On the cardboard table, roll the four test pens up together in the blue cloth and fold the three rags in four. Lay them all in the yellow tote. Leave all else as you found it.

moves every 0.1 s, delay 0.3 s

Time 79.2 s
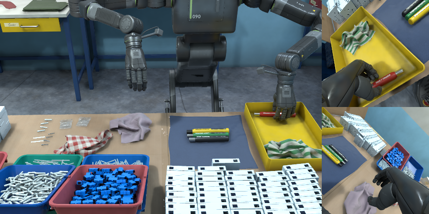C532 R478653538500600500518500402040t515520625i521574625m504575625r488575622l473577609e413596613 L615695549499593537499463593024t515472625i521434626m504433626r488433622l472431610e672619605

Lt500502500i500499500m500499500r500499500l500499500
L500500498497500499500i500498500r500498500l500498499
L500500497494500499500t500502500e502497502
L501501496492500500500l500499500
L501500496492499500500t500501500i500499500m500499500l500499500
L500501497492499500500m500498500r500499500
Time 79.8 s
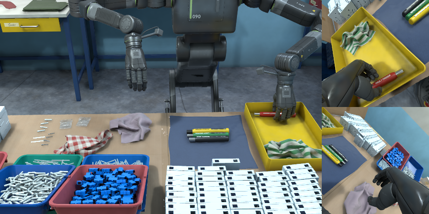C532 R478653538500600500518500402040t515520625i521574625m504575625r488575622l473577609e413596613 L615695548500595532499468595028t515475625i521432626m504432626r488431622l472429609e672619605

L500500497491500500500
L501500497491500499500t501500500
L500501498492500499500
L500501498492500500500
L500500498492500500500
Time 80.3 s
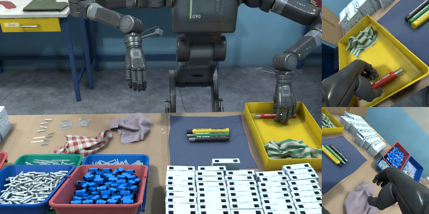C532 R478653538500600500518500402040t515520625i521574625m504575625r488575622l473577609e413596613 L615696546500598519499481598031t515476625i521431626m504430626r488430622l472429609e674619608

L500499499494500500500
hold
hold
hold
Lt500494500i500506500m500506500r500506500l500505500
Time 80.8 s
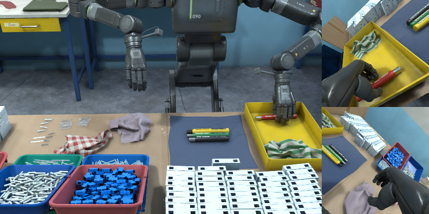C532 R478653538500600500518500402040t515520625i521574625m504575625r488575622l473577609e413596613 L615696545500600509499491600031t515476625i521431626m504430626r488430622l472429609e674620610

hold
Lt500494500i500506500m500506500r500506500l500505500
Lt499495500i500506500m500506500r500506500l501505500
Lt499500499i500501499m500506499r500506500l500505500
L500500501t500497499i500503499m500501499r500507499l500506500
Lt501490497i500505498m500501498l500506500
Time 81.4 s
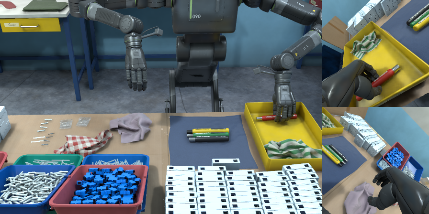C532 R478653538500600500518500402040t515520625i521574625m504575625r488575622l473577609e413596613 L615696544500600509499491600020t515472625i521437626m504437626r488437622l472435609e674620610

Lt501482495i499508498m500502499r500502499
Lt501478494i499510497m500504499r500502499
Lt501480494
Li500511496
hold
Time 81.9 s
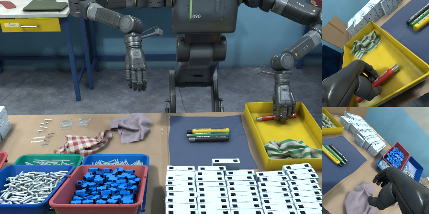C532 R478653538500600500518500402040t515520625i521574625m504575625r488575622l473577609e413596613 L615696545500600509499491600018t516471624i521438626m504439625r487441622l472442609e674620610

hold
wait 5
L500488499
L499476498
L499468497
L499469497
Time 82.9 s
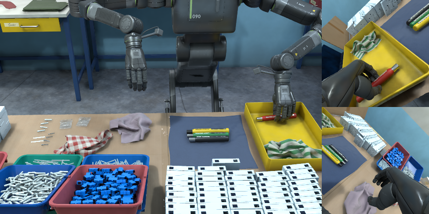C532 R478653538500600500518500402040t515520625i521574625m504575625r488575622l473577609e413596613 L615695545500600509499491600017t516470624i521437625m504439625r487441622l472443609e675620611

L499469497
L497471497
L490475495t500482494i499511497r501504499
L482480492e493498482
L471488488499500500500
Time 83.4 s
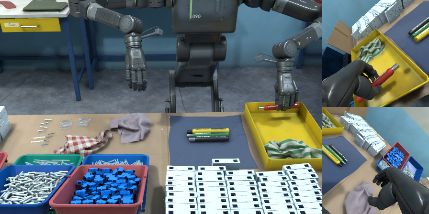C532 R478653538500600500518500402040t515520625i521574625m504575625r488575622l473577609e413596613 L614678543500600509498491600017t516470624i521437625m504439625r487441622l472443609e676615610

L463493484
L458497482498500500500
L456497482
L456498483498500500500
L456497483e467510466
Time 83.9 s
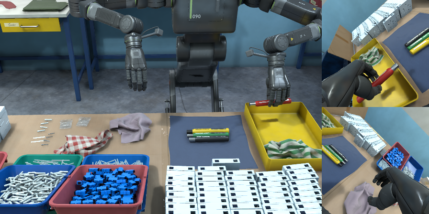C532 R478653538500600500518500402040t515520625i521574625m504575625r488575622l473577609e413596613 L599674536500600507499493600017t516470624i521437626m504438626r488441622l472443609e668618597

L456498484498500500500e466507468
L456498484
L457501486498500501500
L456503486
L457505488498500500500t499483495i500512496m500505498
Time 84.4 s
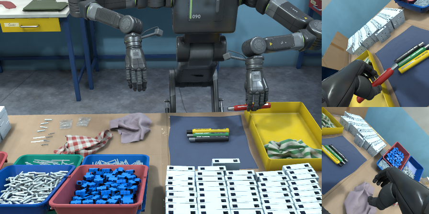C532 R477653538500600500518500402040t515520625i521574625m504575625r488575622l473577609e413596613 L574673527500600505499495600017t516470624i521437626m504438626r488441622l472443609e649624580

L456506489498500500500e459506481
L457506489498500500500e459504483
L459507489498500500500e460505487
L469512492498500500500e468507493
L479517495
